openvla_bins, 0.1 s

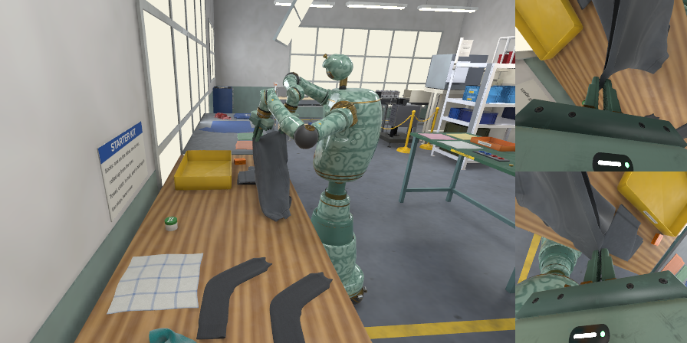R 129 -220 1496, -29 80 53, -71 -55 44, 4. L -7 -162 1347, -27 79 54, 71 55 -45, 9. Base. Camera 1518, 2 -93 -36

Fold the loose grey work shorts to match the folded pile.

128 121 125 128 128 128 3 128 121 125 128 128 128 12 128 128 128
